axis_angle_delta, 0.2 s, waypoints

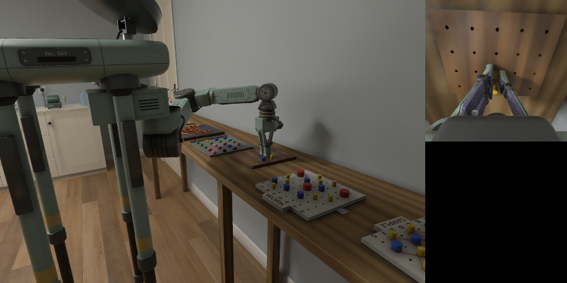R 665 13 37, -1 0 -100, 100 -2 -1, 10. Base. Camera 6 -788 383, 44 86 -28, 88 -46 -4

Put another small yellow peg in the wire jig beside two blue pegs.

position: 0.0 0.0 0.0; gripper: 0.0
base: 0.0 0.0 0.0
